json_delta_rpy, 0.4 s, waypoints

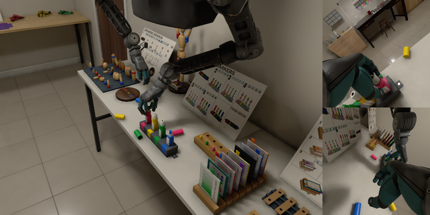R -81 -271 961, 0 0 -100, 26 96 0, 40, tips 15 19 124, 24 74 125, 6 75 125, -10 40 66. L 44 -77 914, -1 -1 -100, -96 29 1, 34, tips 15 -22 124, 24 -72 125, 6 -71 125, -10 -40 66. Base. Camera 683 705 1585, -57 -62 -54, -74 67 1

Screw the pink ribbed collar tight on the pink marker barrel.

{"right": {"position": {"x": 0.9, "y": 0.3, "z": -0.3}, "rotation": {"roll": 0.3, "pitch": 0.2, "yaw": -0.1}, "thumb": {"thumb_x": -0.3, "thumb_y": 0.3, "thumb_z": -0.1}, "index": {"index_x": -0.1, "index_y": 0.8, "index_z": 0.1}, "middle": {"middle_x": 0.0, "middle_y": -0.1, "middle_z": -0.6}, "ring": {"ring_x": 0.0, "ring_y": 0.8, "ring_z": -0.7}}, "left": {"position": {"x": 1.6, "y": -1.4, "z": 1.1}, "rotation": {"roll": 0.3, "pitch": -1.1, "yaw": 37.8}, "thumb": {"thumb_x": 0.2, "thumb_y": 0.8, "thumb_z": 0.1}, "middle": {"middle_x": 0.0, "middle_y": -0.6, "middle_z": -0.5}, "ring": {"ring_x": -0.2, "ring_y": -0.7, "ring_z": -0.4}}, "base": {"forward": -0.1, "left": 0.0, "turn_left": 0.0}}
